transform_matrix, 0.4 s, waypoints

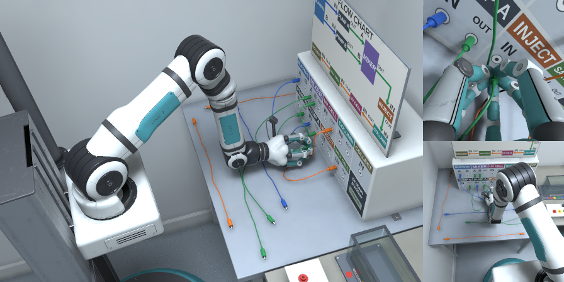R 687 121 51, 97 -9 -23, -14 -97 -22, 6, tips 0 -12 143, 12 -4 143, 7 9 143, -6 8 143, -10 -3 143. Camera 163 -771 1170, 16 68 -72, 94 -33 -10
matrix: 0.207 -0.141 0.968 0.687 -0.242 -0.966 -0.089 0.121 0.948 -0.215 -0.234 0.051; gripper: 0.006; thumb: 0.000 -0.012 0.143; index: 0.012 -0.004 0.143; middle: 0.007 0.009 0.143; ring: -0.006 0.008 0.143; little: -0.010 -0.003 0.143

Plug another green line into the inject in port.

matrix: 0.128 -0.115 0.985 0.696 -0.311 -0.948 -0.070 0.120 0.942 -0.298 -0.157 0.050; gripper: 0.005; thumb: 0.000 0.004 0.132; index: -0.011 0.003 0.126; middle: -0.008 -0.011 0.125; ring: 0.008 -0.011 0.126; little: 0.011 0.004 0.126
